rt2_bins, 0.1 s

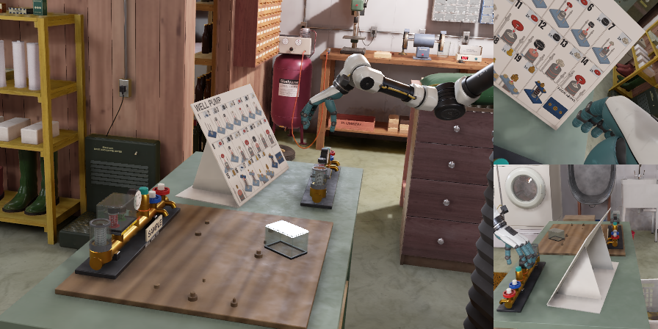R 479 -538 1041, 0 0 -100, 84 -54 0, 71, tips 15 4 125, 21 90 126, 4 91 125, -13 91 122, -27 92 108. Base. Camera 1159 1343 1482, -22 -93 -28, -98 22 4

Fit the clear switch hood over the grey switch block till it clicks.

0 137 139 129 128 128 141 93 128 128 128 128 128 128 128 128 128 128 128 128 128 128 128 128 128 128
